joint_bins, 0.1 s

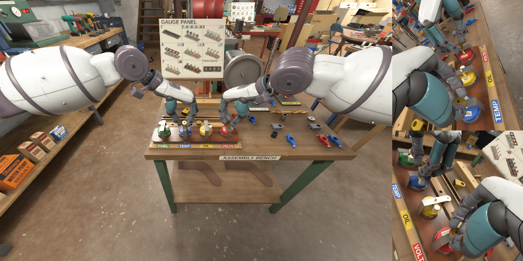R joints 127 59 -89 123 74 -55 29, 687 -128 105, 3 4 -100, 77 64 5, 10, tips 21 42 153, 33 72 154, 9 73 154. L joints 120 49 -79 113 95 -57 -11, 687 48 103, 3 -4 -100, -29 95 -5, 11, tips 21 -42 153, 34 -73 154, 9 -74 154. Torso joints 275. Base. Head 0 43. Camera 262 0 449, 73 0 -68, 0 -100 0

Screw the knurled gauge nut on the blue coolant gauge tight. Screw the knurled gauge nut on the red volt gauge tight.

128 124 127 134 109 110 167 0 128 128 128 128 128 128 128 128 128 115 120 145 117 139 107 95 0 128 128 128 128 128 128 128 128 128 128 128 128 128 128 128
